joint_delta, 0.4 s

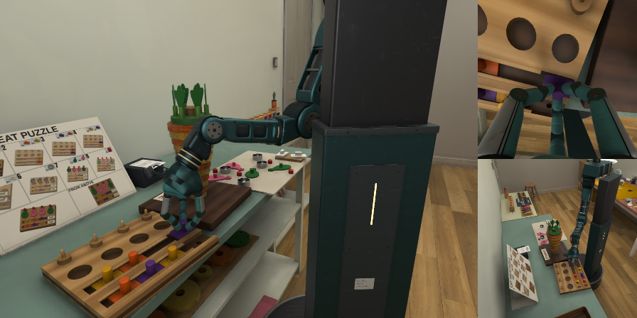R joints -114 17 82 7 -57 159, -113 436 815, 7 10 -99, 66 -75 -3, 14, tips 0 -14 152, 15 8 152, -12 7 153. Torso joints 720. Base. Camera -764 286 1185, 95 1 -30, 0 -100 -3

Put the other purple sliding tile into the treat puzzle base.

R533544425578487472487t500511494i486491492m515491491 B500500500
